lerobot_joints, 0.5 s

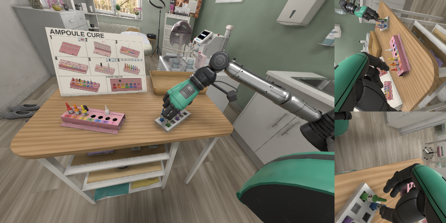R joints 52 82 -27 120 116 -74 -87, 454 -253 912, 45 5 -89, -33 93 -12, 24, tips 15 28 125, 24 67 126, 6 66 125, -10 40 66, -22 39 59. L joints 123 80 -93 95 136 -73 -108, 539 314 1008, 59 -21 -78, 32 95 -1, 61, tips 15 5 124, 15 -99 126, 6 -44 74, -10 -40 66, -21 -39 60. Torso joints 152. Base. Head -30 28. Camera 188 -45 1198, 63 -44 -65, -48 -87 12
{"right_j1.pos": 51.6, "right_j2.pos": 82.5, "right_j3.pos": -26.5, "right_j4.pos": 119.9, "right_j5.pos": 115.7, "right_j6.pos": -73.6, "right_j7.pos": -86.8, "right_grip.pos": 25, "right_thumb_x.pos": 15.0, "right_thumb_y.pos": 27.6, "right_thumb_z.pos": 124.7, "right_index_x.pos": 24.0, "right_index_y.pos": 66.7, "right_index_z.pos": 125.8, "right_middle_x.pos": 6.0, "right_middle_y.pos": 66.1, "right_middle_z.pos": 125.3, "right_ring_x.pos": -10.0, "right_ring_y.pos": 40.3, "right_ring_z.pos": 65.8, "right_little_x.pos": -21.6, "right_little_y.pos": 39.4, "right_little_z.pos": 59.1, "left_j1.pos": 123.0, "left_j2.pos": 80.3, "left_j3.pos": -93.1, "left_j4.pos": 95.0, "left_j5.pos": 136.1, "left_j6.pos": -73.2, "left_j7.pos": -107.5, "left_grip.pos": 64, "left_thumb_x.pos": 15.2, "left_thumb_y.pos": 4.9, "left_thumb_z.pos": 124.4, "left_index_x.pos": 15.2, "left_index_y.pos": -98.7, "left_index_z.pos": 125.5, "left_middle_x.pos": 6.3, "left_middle_y.pos": -43.8, "left_middle_z.pos": 74.3, "left_ring_x.pos": -10.0, "left_ring_y.pos": -40.3, "left_ring_z.pos": 65.7, "left_little_x.pos": -21.1, "left_little_y.pos": -38.6, "left_little_z.pos": 59.5, "t1.pos": 151.7, "forward.pos": 0.0, "left.pos": 0.0, "turn_left.pos": 0.0, "pan.pos": -29.8, "tilt.pos": 28.1}

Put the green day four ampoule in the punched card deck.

{"right_j1.pos": 46.8, "right_j2.pos": 83.9, "right_j3.pos": -28.7, "right_j4.pos": 120.1, "right_j5.pos": 114.3, "right_j6.pos": -68.1, "right_j7.pos": -90.6, "right_grip.pos": 25, "right_thumb_x.pos": 14.9, "right_thumb_y.pos": 27.7, "right_thumb_z.pos": 124.7, "right_index_x.pos": 24.0, "right_index_y.pos": 66.8, "right_index_z.pos": 125.8, "right_middle_x.pos": 6.0, "right_middle_y.pos": 66.2, "right_middle_z.pos": 125.3, "right_ring_x.pos": -10.0, "right_ring_y.pos": 40.4, "right_ring_z.pos": 65.0, "right_little_x.pos": -21.3, "right_little_y.pos": 39.3, "right_little_z.pos": 58.5, "left_j1.pos": 123.0, "left_j2.pos": 80.3, "left_j3.pos": -93.1, "left_j4.pos": 95.0, "left_j5.pos": 136.1, "left_j6.pos": -73.2, "left_j7.pos": -107.5, "left_grip.pos": 64, "left_thumb_x.pos": 15.2, "left_thumb_y.pos": 5.9, "left_thumb_z.pos": 124.2, "left_index_x.pos": 14.8, "left_index_y.pos": -98.8, "left_index_z.pos": 125.5, "left_middle_x.pos": 6.3, "left_middle_y.pos": -43.5, "left_middle_z.pos": 73.7, "left_ring_x.pos": -10.1, "left_ring_y.pos": -40.3, "left_ring_z.pos": 65.7, "left_little_x.pos": -20.7, "left_little_y.pos": -38.6, "left_little_z.pos": 59.7, "t1.pos": 151.7, "forward.pos": 0.0, "left.pos": 0.0, "turn_left.pos": 0.0, "pan.pos": -29.7, "tilt.pos": 28.1}
